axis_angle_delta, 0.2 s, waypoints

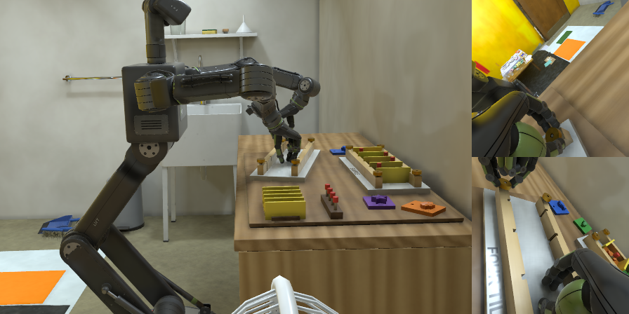R 443 29 45, 0 3 -100, 82 57 1, 16, tips 15 31 124, 23 63 125, 6 62 125, -10 41 66, -22 39 60. L 448 259 78, 0 0 -100, 97 -24 0, 15, tips 20 -32 124, 25 -61 125, 6 -64 126, -10 -43 56, -22 -41 51. Base. Camera 310 -1806 445, -2 98 -21, 100 2 -3

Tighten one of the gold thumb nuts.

right position: 0.0 -0.2 -1.3; rotation: -0.25 -0.83 -0.51 0.3; gripper: 1.6; thumb: 0.1 0.1 0.0; index: 0.0 0.0 0.0; middle: 0.0 -0.1 0.0; ring: 0.0 0.0 0.0; little: 0.0 0.0 0.0
left position: 0.1 -0.2 0.0; rotation: -0.10 -0.04 -0.99 0.5; gripper: 0.1; thumb: -0.2 -0.3 -0.1; index: 0.0 0.0 0.0; middle: 0.0 0.1 0.0; ring: 0.0 0.0 0.0; little: 0.0 0.0 0.0
base: 0.0 0.0 0.0
